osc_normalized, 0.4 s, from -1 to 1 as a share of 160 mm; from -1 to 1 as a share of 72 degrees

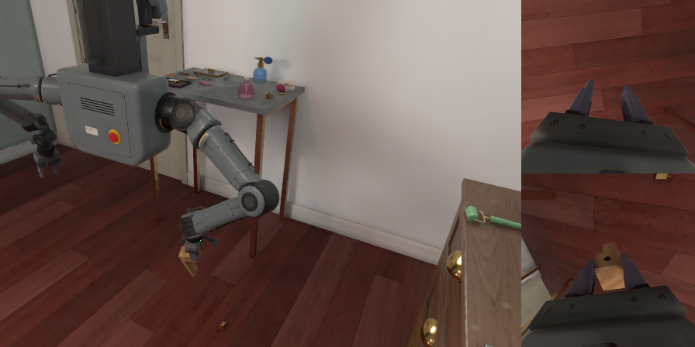R 78 -232 288, 34 15 -93, -90 -25 -37, 47. L 122 605 399, 11 29 -95, 94 -34 0, 50. Base. Camera -881 -873 1245, 82 34 -46, 41 -91 6

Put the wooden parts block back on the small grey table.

[0.147, 0.151, 0.059, -0.059, -0.022, 0.220, 0.21, 0.088, -0.315, -0.073, -0.079, 0.046, -0.009, -0.54, 0.000, 0.000, 0.000]
